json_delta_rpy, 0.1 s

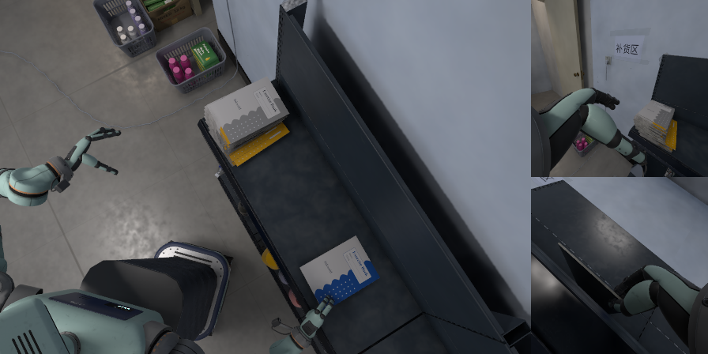R 207 -573 28, 76 -43 -49, 43 -24 87, 0, tips 14 33 104, 18 45 105, 4 46 104. L 437 72 282, 25 -75 -62, -97 -24 -10, 81, tips 13 10 103, 18 -89 104, 3 -89 105. Camera 296 -357 1182, 19 5 -98, 26 -97 0

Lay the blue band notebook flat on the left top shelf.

{"right": {"position": {"x": -0.2, "y": -0.6, "z": 0.0}, "rotation": {"roll": 0.8, "pitch": 1.4, "yaw": -0.2}, "thumb": {"thumb_x": -1.5, "thumb_y": -11.6, "thumb_z": 5.0}, "index": {"index_x": 0.7, "index_y": 7.6, "index_z": 3.5}, "middle": {"middle_x": 0.4, "middle_y": 5.0, "middle_z": 2.5}}}
